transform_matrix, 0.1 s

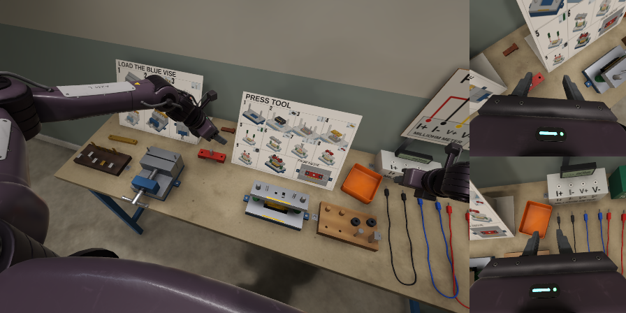R 616 -364 1041, 54 0 -84, 0 -100 -1, 35. L 616 247 1043, 41 -35 -84, -64 -77 0, 63. Base. Camera 128 17 1618, 57 20 -80, 32 -95 -1
right matrix: 0.840 -0.003 0.543 0.616 -0.006 -1.000 0.004 -0.364 0.543 -0.006 -0.840 1.041; gripper: 0.035
left matrix: 0.646 -0.644 0.410 0.616 -0.542 -0.765 -0.347 0.247 0.537 0.003 -0.844 1.043; gripper: 0.063
base: 0.000 0.000 0.000

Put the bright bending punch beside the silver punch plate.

right matrix: 0.840 -0.002 0.543 0.616 -0.004 -1.000 0.002 -0.362 0.543 -0.003 -0.840 1.042
left matrix: 0.646 -0.644 0.410 0.615 -0.540 -0.765 -0.351 0.249 0.540 0.005 -0.842 1.043
base: 0.000 -0.027 0.000
